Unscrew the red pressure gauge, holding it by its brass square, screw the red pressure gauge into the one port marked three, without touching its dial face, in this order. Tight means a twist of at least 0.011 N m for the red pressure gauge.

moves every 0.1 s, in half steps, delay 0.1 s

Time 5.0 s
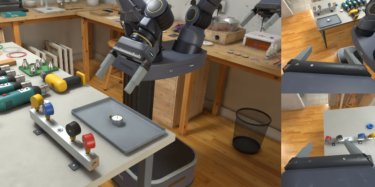C526 R482576419448570451431500573110e476507512 L611556525433566467464511593110e619494613

R500550502e501546496 L500550502e503544495
R500544502e502544498 L500544502e502542498
R500538502e500542498 L501540504e500542500
R500534502e500540500 L501536504e500540500
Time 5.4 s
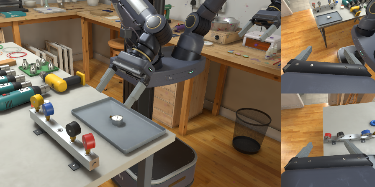C526 R482586419448570451431500573110e476517511 L611567525433566467464511593110e619503612

R498538502e502542500 L498538502e500542498
R501542504e502544498 L498542502e502544498
R501540504e500544498 L500542502e502544498
R500538502e500544498 L500540502e502542498
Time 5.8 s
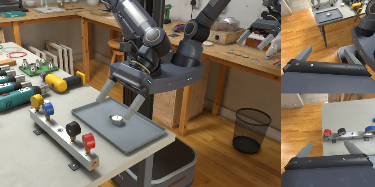C526 R482595419448570451431500573110e476526511 L610576525433566467464511593110e619512613

R498530502e500540500 L500532502e500540500
R498518502e501530504 L501518504e498532502
L501506504
R500498502
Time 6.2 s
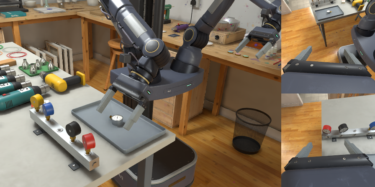C526 R482602419448570451431500573110e476534512 L611583525433566466464511593110e619521613

hold
hold
hold
R500506498495502507460
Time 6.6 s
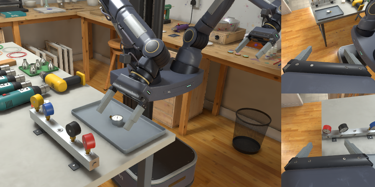C526 R482602419448570451431500573110e476534512 L611583525433566466464511593110e619521613

R499514494488506514460
R498524488481510523460
R493528483478512529500
R493528481476512532500
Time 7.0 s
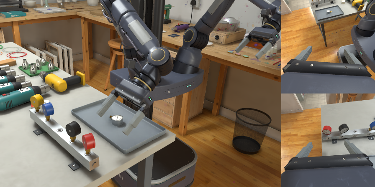C526 R481605417439560448435499576110e479537508 L611583525433566466464511593110e619521613

R491528481475512534460
R487526482475512534460
R483524480474512532460
R477522481474512532473
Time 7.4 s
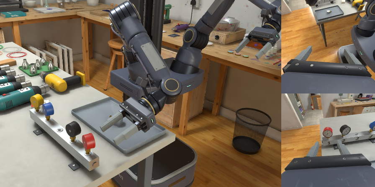C526 R479612412423533446442497582055e488547497 L611583525433566466464511593110e619521613

R477518483476512532500
R478510489481510525500
R485504494486506516500
R492500499
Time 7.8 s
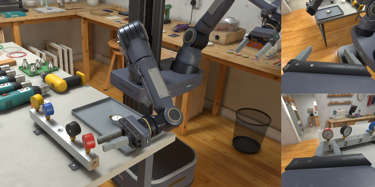C526 R474616408414506450450499587028e495561489 L611583525433566466464511593110e619521613

R498498500498500502500
hold
hold
R492502497498500502500
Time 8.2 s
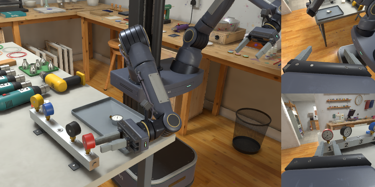C526 R473616408413502451451501587028e495563488 L611583525433566466464511593110e619521613

R483504492499500504500
R478504491
R480500491
R483498492
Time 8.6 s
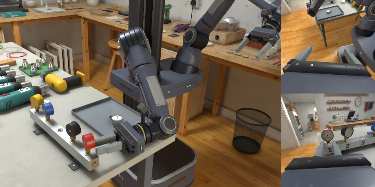C526 R470617406413500451451500587028e495565487 L611583525433566466464511593110e619521613

R485498494
R492498497
R494498499500500500486
hold
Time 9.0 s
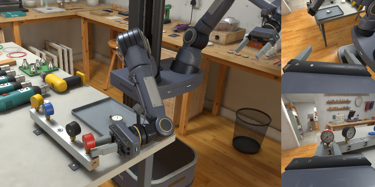C526 R467617404413500451451500587028e494566487 L611583525433566466464511593110e619521613

hold
hold
hold
R500496502498500500500
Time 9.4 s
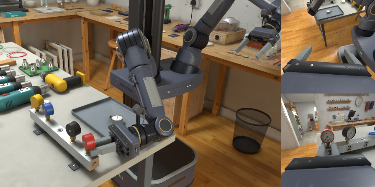C526 R467617404413500451451500587019e493566487 L611583525433566467464511593110e619521613

hold
hold
R500496502500500500506
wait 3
R500496502500498500500
R500496502500490500500
R500496502498480500500
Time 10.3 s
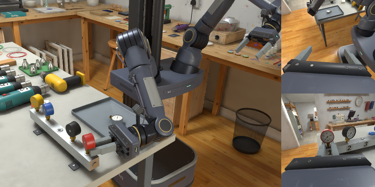C526 R467617404413500450450500587017e493566487 L611583525433566467464511593110e619521613

R500496502498472500500
R500496500498466500500
R500496500500462500500
R500496500500460500500
